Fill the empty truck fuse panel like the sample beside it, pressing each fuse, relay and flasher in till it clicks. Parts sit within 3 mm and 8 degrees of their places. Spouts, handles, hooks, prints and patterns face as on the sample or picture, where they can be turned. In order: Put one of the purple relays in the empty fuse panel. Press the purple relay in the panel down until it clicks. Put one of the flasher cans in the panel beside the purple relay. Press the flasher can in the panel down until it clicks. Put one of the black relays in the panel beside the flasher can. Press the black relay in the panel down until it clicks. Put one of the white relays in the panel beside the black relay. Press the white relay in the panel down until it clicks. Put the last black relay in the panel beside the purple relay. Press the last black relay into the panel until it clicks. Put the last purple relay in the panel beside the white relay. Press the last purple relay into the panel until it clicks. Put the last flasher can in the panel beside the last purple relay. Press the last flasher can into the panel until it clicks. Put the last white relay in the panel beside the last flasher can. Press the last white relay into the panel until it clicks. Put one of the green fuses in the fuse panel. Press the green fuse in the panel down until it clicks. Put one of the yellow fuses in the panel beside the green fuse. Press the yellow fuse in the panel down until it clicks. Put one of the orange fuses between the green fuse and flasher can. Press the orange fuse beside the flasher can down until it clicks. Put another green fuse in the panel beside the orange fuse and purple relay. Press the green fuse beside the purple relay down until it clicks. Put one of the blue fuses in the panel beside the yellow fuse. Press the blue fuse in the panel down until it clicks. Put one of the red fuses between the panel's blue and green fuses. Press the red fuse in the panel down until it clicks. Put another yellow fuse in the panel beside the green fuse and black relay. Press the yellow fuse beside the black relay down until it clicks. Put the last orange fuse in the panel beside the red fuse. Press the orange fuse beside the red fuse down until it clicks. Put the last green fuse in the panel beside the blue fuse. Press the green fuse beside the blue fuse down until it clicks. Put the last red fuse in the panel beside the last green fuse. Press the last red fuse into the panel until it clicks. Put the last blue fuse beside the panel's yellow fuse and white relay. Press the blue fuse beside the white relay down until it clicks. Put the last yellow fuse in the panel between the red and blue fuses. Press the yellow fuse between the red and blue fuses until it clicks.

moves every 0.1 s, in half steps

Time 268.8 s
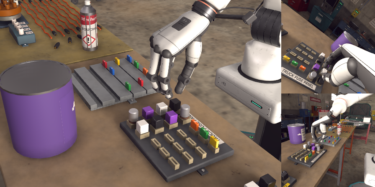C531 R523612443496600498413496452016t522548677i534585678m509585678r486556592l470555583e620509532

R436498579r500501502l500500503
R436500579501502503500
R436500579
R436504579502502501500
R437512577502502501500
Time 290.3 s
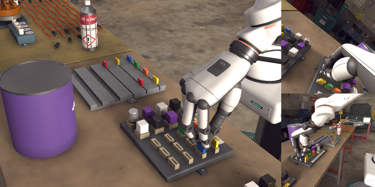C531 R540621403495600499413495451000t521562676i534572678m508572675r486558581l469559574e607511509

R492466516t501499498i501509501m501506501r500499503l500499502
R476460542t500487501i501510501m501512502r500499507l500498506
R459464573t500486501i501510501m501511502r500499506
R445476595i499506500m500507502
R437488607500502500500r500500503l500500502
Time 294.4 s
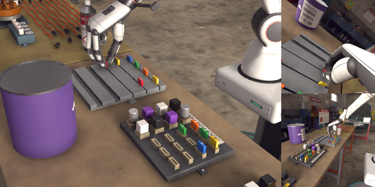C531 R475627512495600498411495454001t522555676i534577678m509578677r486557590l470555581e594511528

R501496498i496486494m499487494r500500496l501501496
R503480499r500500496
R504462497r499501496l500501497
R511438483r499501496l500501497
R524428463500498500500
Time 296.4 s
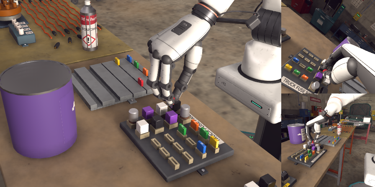C531 R525611428494600498415494448001t522555676i533578678m509577677r486561579l469559572e614509526

R558514404
R545528427
R530540452
R513540480
R503532495
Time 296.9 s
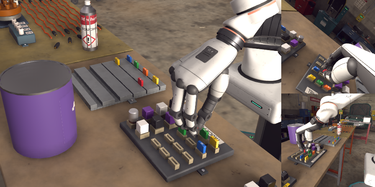C531 R535619411494600498415494447001t522555676i533578678m509577677r486561579l469559572e608510516

R498516504
hold
hold
hold
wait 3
R498498504
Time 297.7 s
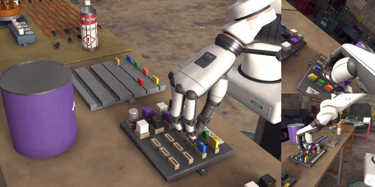C531 R535621411495600497416494447001t522555676i533578678m509577677r486561579l469559572e608510515

hold
hold
R501498503
hold
R501500503501498498500
R499502502
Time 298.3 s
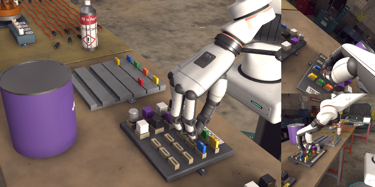C531 R535621411496600497416495446001t522555676i533578678m509577677r486561579l469559572e608510515

R497504501
R499506502
R501508503
R501508503
hold
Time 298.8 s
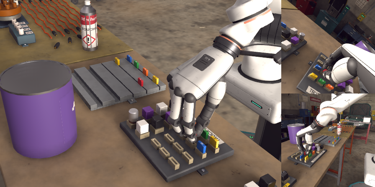C531 R535623411496600497416495446001t522555676i533578678m509577677r486561579l469559572e607510514

hold
hold
R501510503
R501516503t502520493i498489496m499491496
Rt501507498i499496499m500497499
R501508503501500498500t500499500i500501500m500501500
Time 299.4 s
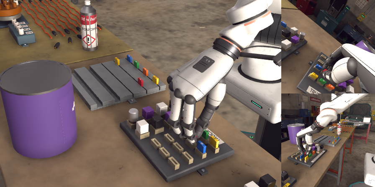C531 R535624411496600497416495446002t522554676i534578678m509578678r486561579l469559572e607510514

R501504503t500499500i500501500m500501500
R501502503t500498500i500502500m500502500
R501498503t500498500i500502500m500502500
R501492503t500496500i499504500m500504500
R503480504t500497500
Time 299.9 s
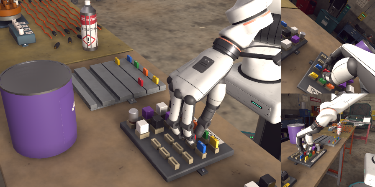C531 R535623411496600498416496446011t522550677i533583678m509582678r486561579l469559572e607510514

R503470504500504500500t500503500i500496500m500497500r500496515l501496512
R503470504502508501500t500505500
R503478504501508503500t500505500i501494499m500495500r500498511
R501488503499506502500t500505500i500494499m500495500
R501496503500502500500t500504500i500495500m500495500
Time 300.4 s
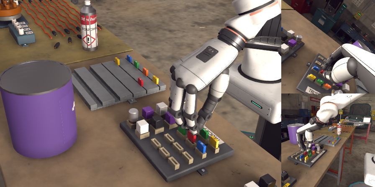C531 R535618412495600498413495451000t522556677i534575678m509576678r486557594l469555584e609510516

R502502501t500504500
R502508501t500506498i499498499m500497499r500500499
R499522502t501516494i498492497m499492496r500500496l501501497
R496532503t502518493i498491496m499491495r500500496l501501496
R498536504t501510497i499495498m500497499r500500496l502501496
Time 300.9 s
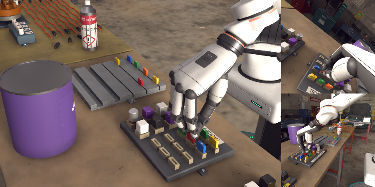C531 R535621411495600498413494450000t522560676i534572677m509570675r486557590l470556581e608510514

R500540504t501509497r500500496l501501496
R501536507t502519493i497492497m499494499r500500496
R501536507t503528488i497488495m499491497r500501496l500500497
Ri497488495r500501496l500501497
Rt503527489r500501496l500501497
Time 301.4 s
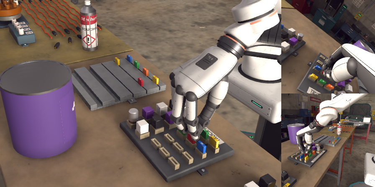C531 R535622411494600498414494450000t522560676i534571677m508569673r486558584l470558575e607510513

R500532509r500501496l500501497
R503514508
R503496508t503526489i496489496m499492498r499501498l500501499
R500478509t502517493i498495497m500497499r499500502l500500502
R494462515t500500498i500507500m500508501r500499505l502496504
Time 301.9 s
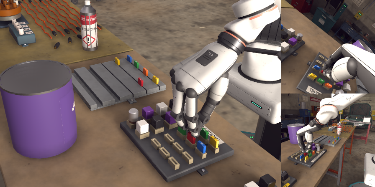C531 R535619412495600499413495450000t522561675i534573677m508571675r486558582l469558574e608510515

R480458546t499488501i501511501m501512502r500498512l501498506
R464466581t499487502i501510501m500513503l500499505
R451480605t499489502i500507501l500499503
R447490614i499503500r500501502l500500502
R445496618l501500502
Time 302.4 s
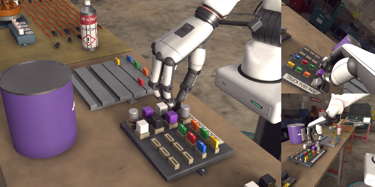C531 R524613436495600498413495450015t521548677i534585678m508585678r486557593l469556581e616509528

R444498620502502501500l501500503
R444500620
R445500618l500500502
R446500616
R446498616
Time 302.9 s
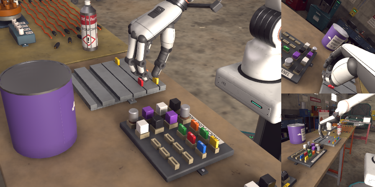C531 R509612467495600497413495451016t521548677i533585678m508585678r486557594l470555584e624510532

R445500618
R444502620504502500500
R443502621
R445502618
R447506614
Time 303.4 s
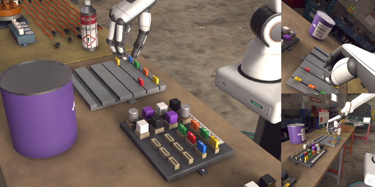C531 R494613499496600497413495452016t521548677i533585678m508585678r486557594l470555584e619509527

R448514611502502501500
R458526589
R467538566
R483540536
R494534515
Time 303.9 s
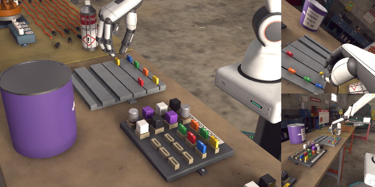C531 R485621517496600497412495452016t521548677i533585678m508585678r486557594l470555584e605509528

R501520503
hold
hold
hold
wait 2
R501500498
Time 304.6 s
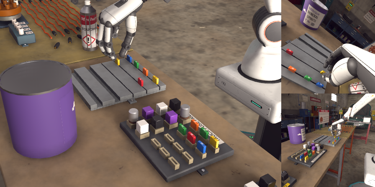C531 R485623517495600498412495452016t521548677i533585678m508585678r486557594l470555584e604510528

hold
R501500498
hold
hold
R502506501
R502512501
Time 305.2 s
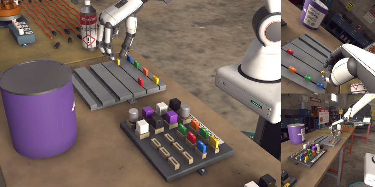C531 R485624517495600498412495452016t521548677i533585678m508585678r486557594l470555584e604510528

R502516501
R502516501t500503500i500497500m500497500
R502512501t500505500i500494500m500494500
R500506500t500505500
R500502500t500505500i500494500m500494500
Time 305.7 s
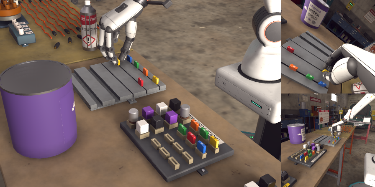C531 R485627517495600498412495452006t521553677i533580678m508579678r486557594l470555584e602510528

Rt500505500i500494500m500494500
Rt500501499i500498499m500499499
Rt501512495i499495497m500495496r500500498l501500499
Rt502523491i498491495m500491494r500500496l501501496
Rt503529489i497487495m499487494r500500496
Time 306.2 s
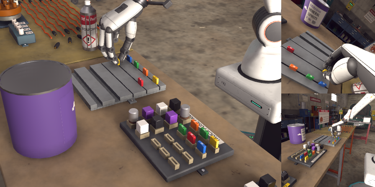C531 R485627517495600498412495452001t521555676i534578678m509577677r486557591l470556582e602510528

Rm499487494r500500496l501501496
R502496501t503526490r500500496l501501497
R503480499r500501496l500501497
R503460495i497486494r500501496l500501497
R510440476
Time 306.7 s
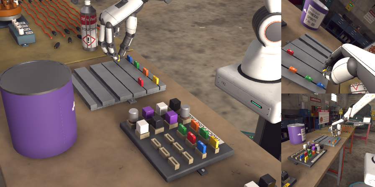C531 R485621516495600498412495453001t521555676i534578678m509577678r486558585l470558576e605510528

R519432451r499501496l500501497
R532448417500498500500
R539470392i496487495r499501497l500501497
R542490382r500502498
R544496378498496499500
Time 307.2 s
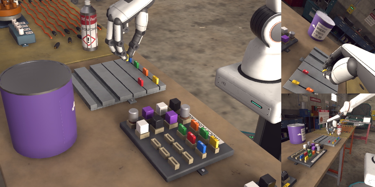C531 R495612491495600499413495452001t521555676i533578678m509577678r486560580l469559573e618509527

R546500378
R546498379
R546500379496496498500
R543500380
R543500380496498500500
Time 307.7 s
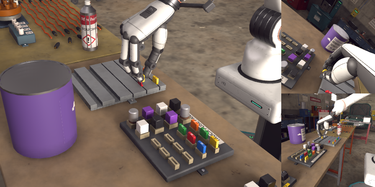C531 R506612458495600499414495449001t521555676i533578678m509577678r486560580l469559572e619509529

R545500377496498500500
R546500378496496498500
R546502379
R543504385496498498500
R539510392496498500500
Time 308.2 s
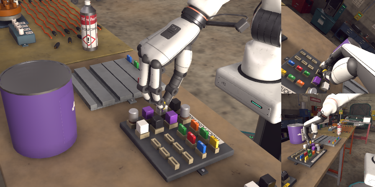C531 R518612426495600498415495447001t521555676i533578678m509577678r486560580l469559572e610509522

R531522415
R525534436
R511538470
R501532494
R498518504
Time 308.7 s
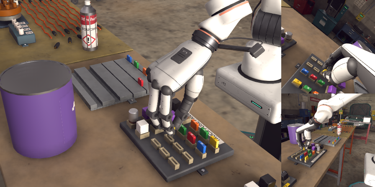C531 R522621414495600497416494447001t521555676i533578678m509577678r486560580l469559572e604511513

hold
hold
hold
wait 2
R500498504
R499498506
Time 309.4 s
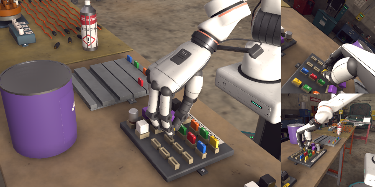C531 R522621414495600497416494447001t521555676i533578678m509577678r486560580l469559572e604511513

hold
hold
hold
R499500502500498500500
R499502502
R499504502
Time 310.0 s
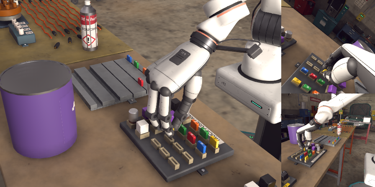C531 R522622414495600497416494446001t521555676i533578678m509577678r486560580l469559572e604511513

R501506503
R501506503
R501508503501500498500
hold
hold
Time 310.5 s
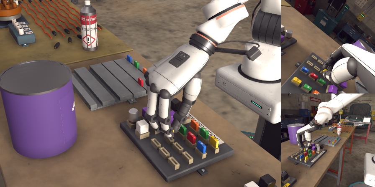C531 R522623414496600497416495446001t521555676i533578678m509577678r486560580l469559572e604511512

hold
R501510503
R501516503t503520493i498489496m499490495r500501499
Rt501507498i499496499m500497499
R503508504t500499500i500501500m500501500r500499500
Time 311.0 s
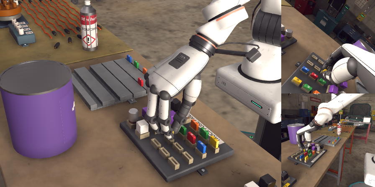C531 R522624414495600497416495446002t521555676i534579678m510578678r486561580l469559572e603511512

R503506504t500499500i500501500m500501500r500499500
R503504504t500498500i500502500m500502500
R501498503t500498500i500502500m500502500
R501492503t500496500i500504500m500504500
R501480503500502500500t500498500
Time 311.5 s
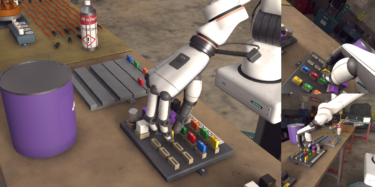C531 R522623415496600497416495446011t521550676i534583678m510582678r486560580l469559572e603511512

R503472504500504500500t500503500i500496500m499496500r500497514l501496512
R503472504502506501500
R504478505502508501500t500504501i500494500m500495500
R504486502502506501500t500504501i500494500m500495500
Rt500504500
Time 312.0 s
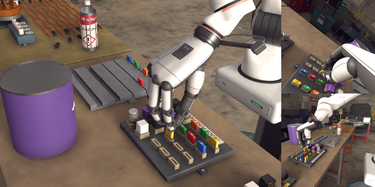C531 R523618415495600499413495451000t521556677i534576679m509575678r486557594l470555584e605510514

R499504502t500504499i499497499m500498499
R501510503t501512496i498493497m500494497r500501498l500501498
R501520503t502521492i497489496m499490495r500500496l501501496
R499530502t503522491i498489496m499490495r500500496
R498538504t502514495i499493498m499495498r500500496l501501496
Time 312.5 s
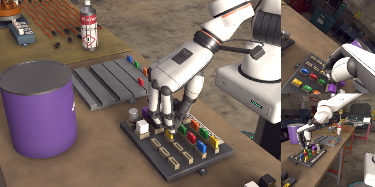C531 R523621414495600498413494450000t521560676i534571677m508570675r486557590l470556580e604511512

R500542504i498494498m500496499r500500496l501501497
R501538507t503524491i497490496m500493498r500500496l501501497
Rt503527489i497489495m500492498r499501496l500501497
Rr499501496l500500497
Rr500501496l500501497
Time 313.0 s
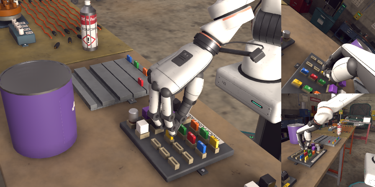C531 R522622414494600498414494450000t522560676i534570677m509569674r486558584l470558576e604511512

R501534507r500501497l500501497
R503516508r500502497
R504496509m499493498l500501499
R502482510t502517493i498496498m499498499r500500502l501499502
R499468515t500500498i499506500m500507501r500499506l501498507
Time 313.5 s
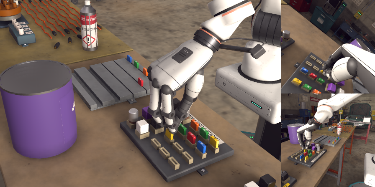C531 R523619416495600499413495450000t522561675i534573678m509571676r486559582l470558574e605511513

R494462546t499488501i500510501m500512502r500498511
R487466584t499487501i501510501m500513502l501498508
R482480611498502499500i500508501r500499506l500499506
R480490619t500496501i499504500l500499503
R479496625500502500500r500500502l500500502
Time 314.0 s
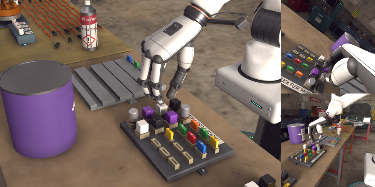C531 R519613440495600497413495451016t521548677i533585678m509585677r486557593l470556584e615509527

R479498627502504501500
R479500625
R480500623503502499500
R479500625503502499500
R479502625
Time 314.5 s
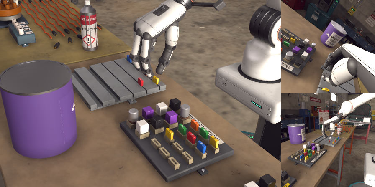C531 R513613474495600497412494453016t521548677i533585678m509585677r486557594l470556585e630511534

R480506620504502500500
R480514616
R485526594503502499500
R487536568503502499500
R493538539
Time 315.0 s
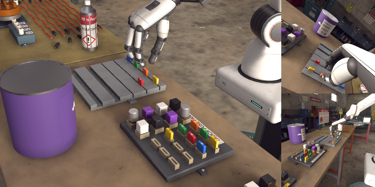C531 R509619498495600497411494454016t521548677i533585678m509585677r486557594l470556585e632511528

R498532517
R500518504
hold
hold
hold
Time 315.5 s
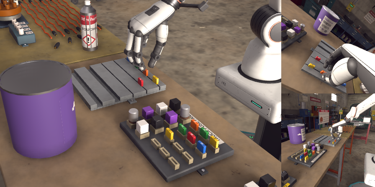C531 R509623499495600498411495454016t521548677i533585678m509585677r486557594l470556585e630510528

hold
hold
R499500497
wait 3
R502506501500502500500
R502512501
